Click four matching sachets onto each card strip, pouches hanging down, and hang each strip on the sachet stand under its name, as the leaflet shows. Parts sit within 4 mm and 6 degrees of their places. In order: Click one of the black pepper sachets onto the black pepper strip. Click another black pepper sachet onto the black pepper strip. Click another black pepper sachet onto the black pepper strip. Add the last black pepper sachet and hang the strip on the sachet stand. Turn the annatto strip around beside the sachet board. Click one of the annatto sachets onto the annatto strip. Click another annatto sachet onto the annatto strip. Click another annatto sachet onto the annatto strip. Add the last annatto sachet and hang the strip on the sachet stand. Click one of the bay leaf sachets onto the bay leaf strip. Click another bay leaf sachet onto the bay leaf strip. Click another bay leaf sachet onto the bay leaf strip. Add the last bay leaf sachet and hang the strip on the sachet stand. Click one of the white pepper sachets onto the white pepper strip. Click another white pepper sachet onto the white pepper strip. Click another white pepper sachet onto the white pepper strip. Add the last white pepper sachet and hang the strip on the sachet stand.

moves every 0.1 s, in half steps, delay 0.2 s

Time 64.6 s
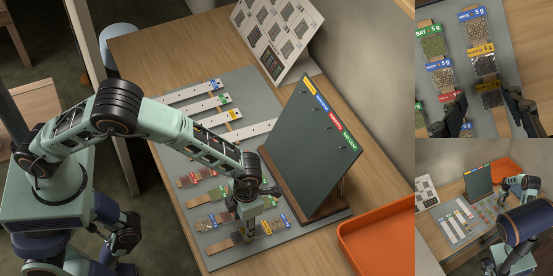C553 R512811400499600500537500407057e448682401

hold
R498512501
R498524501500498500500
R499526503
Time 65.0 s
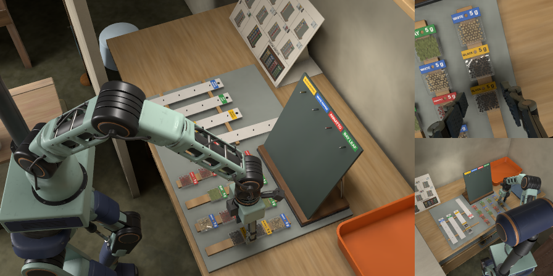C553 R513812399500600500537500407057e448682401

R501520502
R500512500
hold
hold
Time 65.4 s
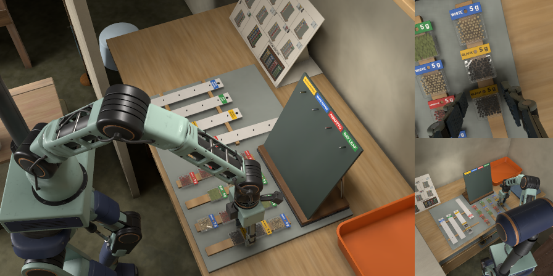C553 R512816399500600500538500408057e450685400

R500500500500500500474
hold
hold
hold
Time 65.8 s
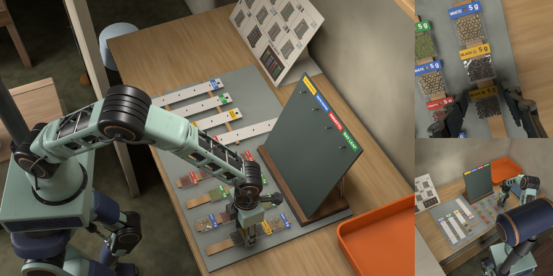C553 R512817399500600500538500408055e450685400

hold
hold
R499498503
R495486518
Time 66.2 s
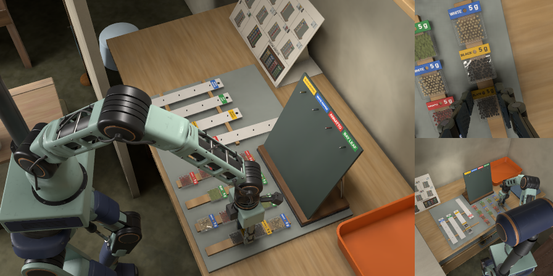C553 R512817399500600500538500408037e450685400

R490472537
R480470565
R473478588
R469486600
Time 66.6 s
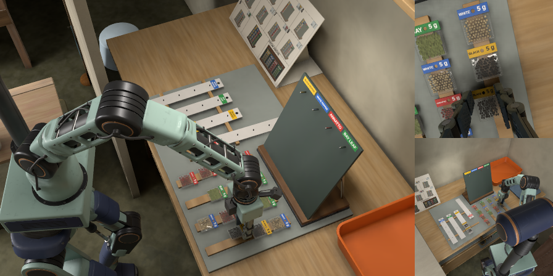C553 R511814403500600500538500408036e449683403

R468490603
R469492605
R469492605
R468494603
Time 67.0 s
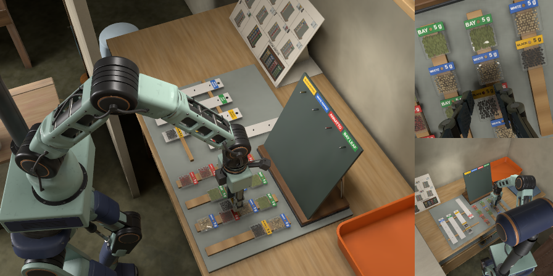C553 R505810424500600499538499408036e445677414

R467496606
R469498605
R469498605
R471498604
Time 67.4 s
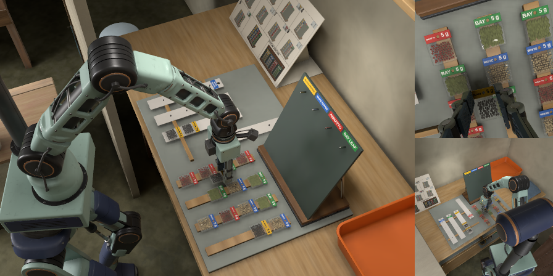C553 R499809447500600499538499407036e443675425

R471498604503500501500
R471500604e499510542
R469502605e500512546
R473504603e501514552
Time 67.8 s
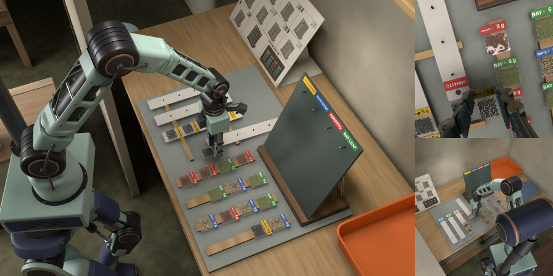C553 R493808470500600499538499407036e442675437

R476508600e501518552
R486514578e505522541
R493516553e508520529
R498510527
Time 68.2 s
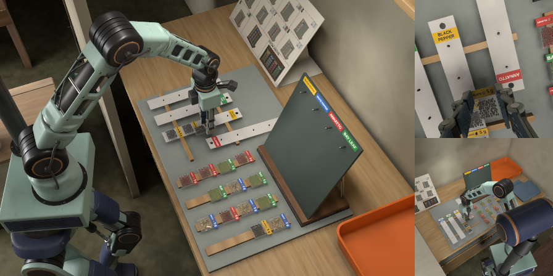C553 R487810493500600499538499407036e442679448

hold
hold
hold
hold
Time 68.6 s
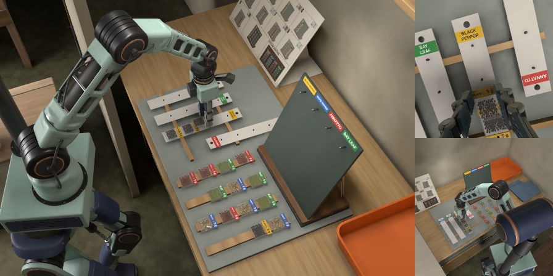C553 R486812501500600500538500408036e444682453

hold
R512504503
R523508508498500501500
R521508508
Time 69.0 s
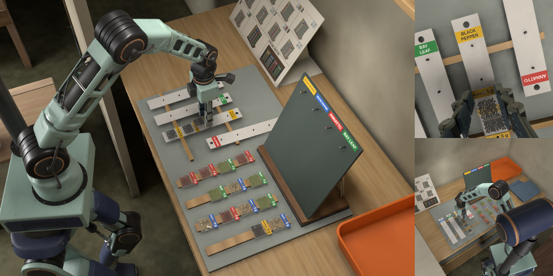C553 R487812500500600500538500408036e444682452

R513508505
R507508501
R505512502
R503514501
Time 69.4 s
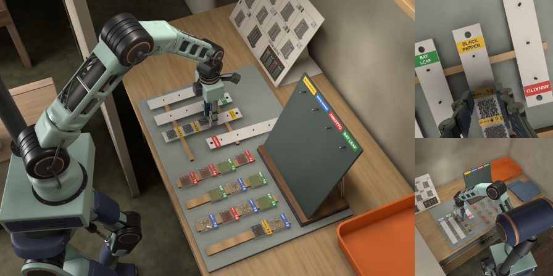C553 R490814502500600499538499408036e446685454

R502516499
R500520500
R499530498
R499530498
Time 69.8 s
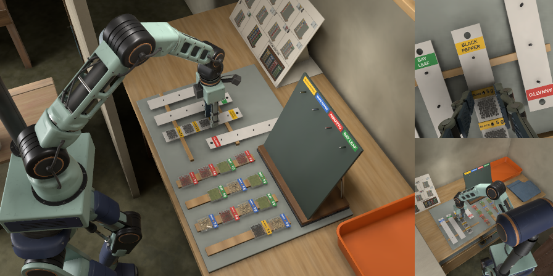C553 R491815502500600499538499408036e447687455

R499526498
R499510498
R499492498
R499490498
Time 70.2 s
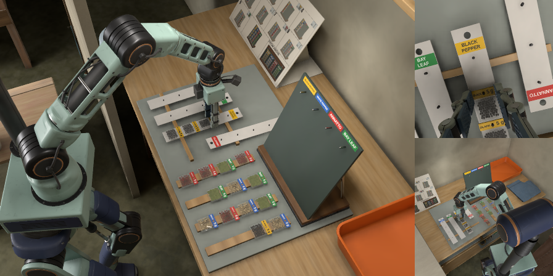C553 R491816502500600499538499408036e448687455

R500490500
hold
hold
R500500500
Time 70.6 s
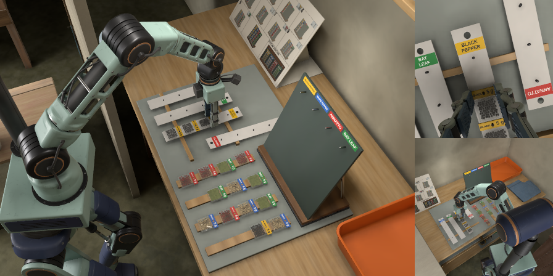C553 R491814502500600499538499408036e447686454

R497500499
R489502494
R479504492
R484504494
R495504498500500500521
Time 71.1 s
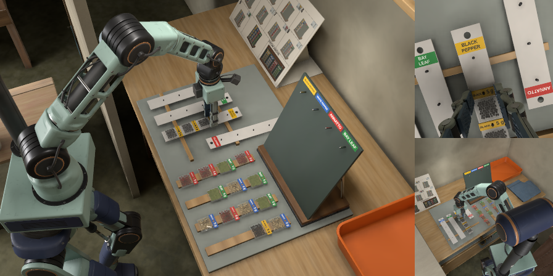C553 R490815501500600499538499408036e446685454

hold
hold
hold
R499498498
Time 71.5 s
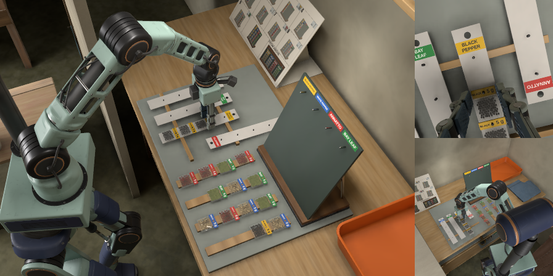C553 R488815501500600499538499407046e445685454

R503478492
R509458481
R523454448
R537464419
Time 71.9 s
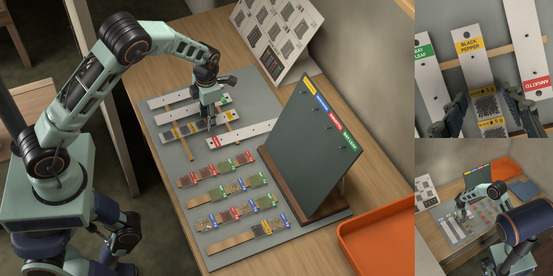C553 R488813500500600499538499408057e445683453

R542476401
R544488400
R546494400
R545500398
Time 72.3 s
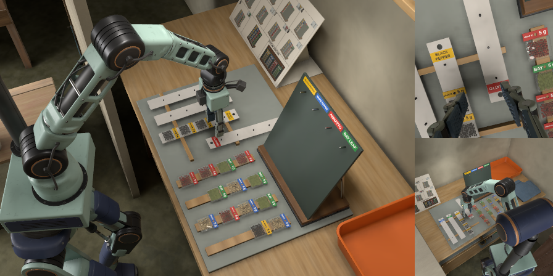C553 R495805484500600500538500407057e443678443

R544502396
R543502399
R545504398499502498500
R545506398
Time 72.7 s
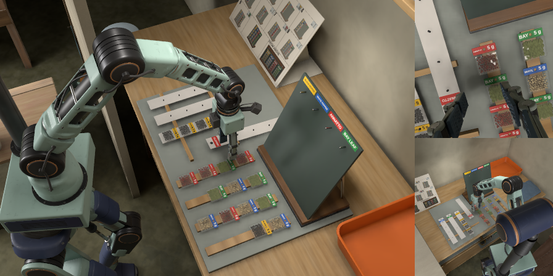C553 R504805462500600500538500407057e445677431

R546506400
R545508398
R545510398
R543512399
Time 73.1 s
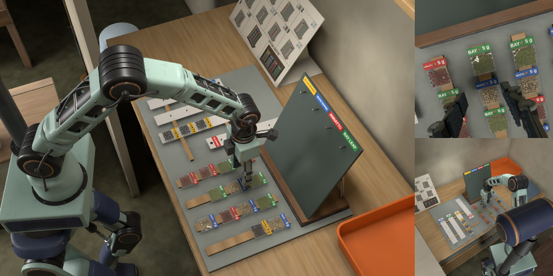C553 R514806439500600500537500407057e449680421

R544514400e520530446
R541516404
R534518422
R523518448
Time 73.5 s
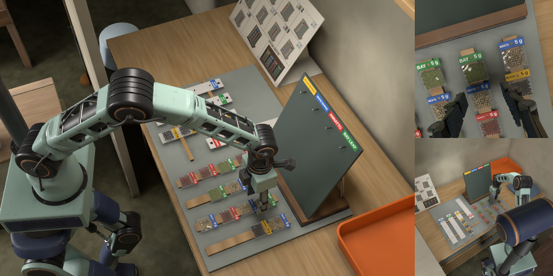C553 R523808417500600500537500407057e453686409

R513510475
hold
hold
hold
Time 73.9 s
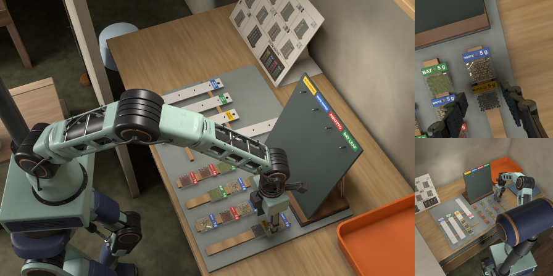C553 R528812404500600500537500407057e457691403

R500514500
R500524500
R498526501
R498520501
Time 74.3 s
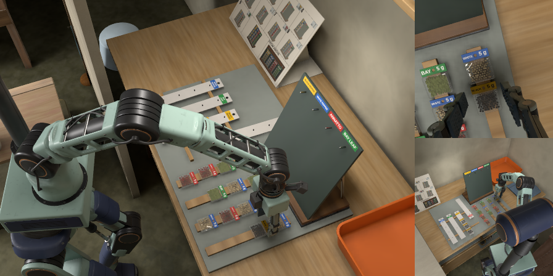C553 R528813404500600500537500407057e457691403

R500512500
hold
hold
R500500500500498500474
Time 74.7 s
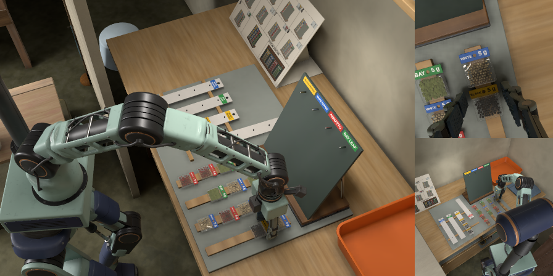C553 R528817404500600500537500407057e458694403

hold
hold
hold
hold
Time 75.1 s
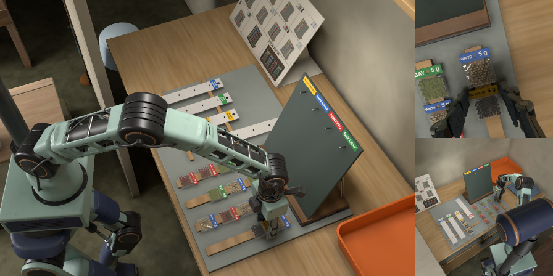C553 R528817404500600500538500408047e458694403

hold
R499498503
R494486516
R487472536
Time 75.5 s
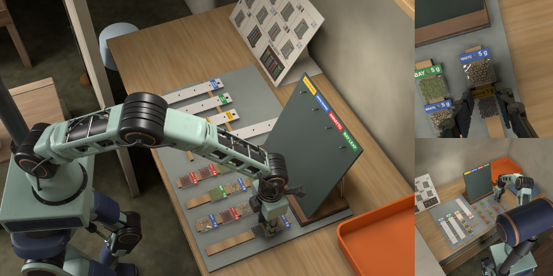C553 R528817404500600500538500408036e458694403

R478472564
R469478590
R464484603
R465488605
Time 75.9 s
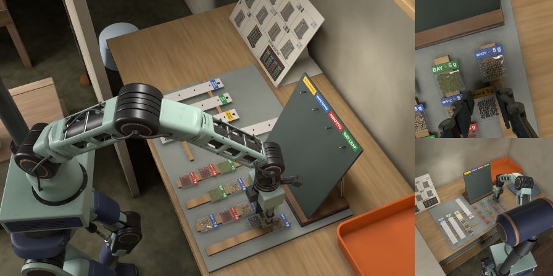C553 R525813412500600500538500408036e456689407

R464492603
R464494603
R464494603501500502500
R465496605
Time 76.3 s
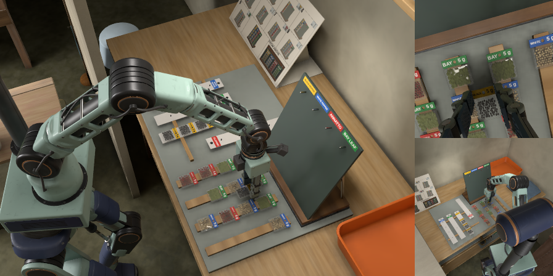C553 R518810435500600499538499408036e452683419

R466498604
R465498605
R464498603
R464498603
